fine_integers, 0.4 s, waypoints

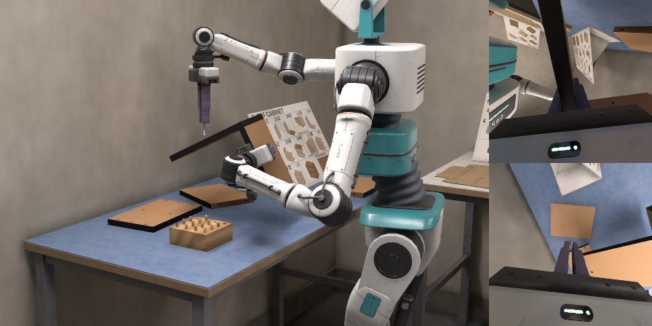R 611 -99 264, 0 0 -100, -75 66 0, 8. L 353 43 202, -3 -100 0, 89 -2 -45, 18. Base. Camera -289 1996 605, 34 -92 -21, -94 -34 0
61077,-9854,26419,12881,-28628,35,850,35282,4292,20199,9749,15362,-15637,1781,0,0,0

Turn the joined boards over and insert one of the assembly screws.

61047,-9861,26439,12885,-28634,52,6,33088,3849,13914,12162,12156,-12395,0,-10,-1,0
